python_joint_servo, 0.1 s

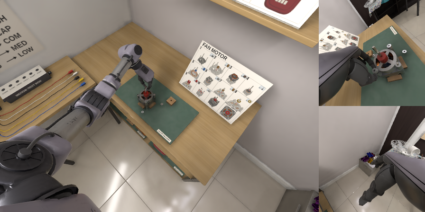R joints -3 7 135 -21 -100 67, 404 -362 247, 31 13 -94, 39 -92 0, 96, tips 15 -12 123, 26 105 124, 5 106 125, -16 106 122, -40 102 103. L joints 33 31 59 63 -95 -88, 523 445 104, 0 1 -100, -25 97 1, 6, tips 15 -32 123, 22 -61 125, 5 -45 62, -12 -42 56, -28 -39 52. Torso joints 480. Base. Head 43 63. Camera 207 43 834, 33 31 -89, 68 -73 0
right.servo_j([-0.051, 0.123, 2.349, -0.370, -1.749, 1.163])
right.gripper.move(0.096)
right.move_thumb(0.015, -0.012, 0.123)
right.move_index(0.026, 0.105, 0.124)
right.move_middle(0.005, 0.106, 0.125)
right.move_ring(-0.016, 0.106, 0.122)
right.move_little(-0.040, 0.102, 0.103)
left.servo_j([0.574, 0.549, 1.033, 1.095, -1.658, -1.528])
left.gripper.move(0.006)
left.move_thumb(0.015, -0.032, 0.123)
left.move_index(0.022, -0.061, 0.125)
left.move_middle(0.005, -0.045, 0.062)
left.move_ring(-0.012, -0.042, 0.056)
left.move_little(-0.028, -0.039, 0.052)
torso.move(0.480)
base.move(0.000, 0.000, 0.000)
head.move(0.754, 1.101)

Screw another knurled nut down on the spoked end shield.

right.servo_j([-0.049, 0.122, 2.347, -0.371, -1.748, 1.162])
left.servo_j([0.363, 0.613, 1.316, 1.132, -1.394, -1.056])
left.gripper.move(0.007)
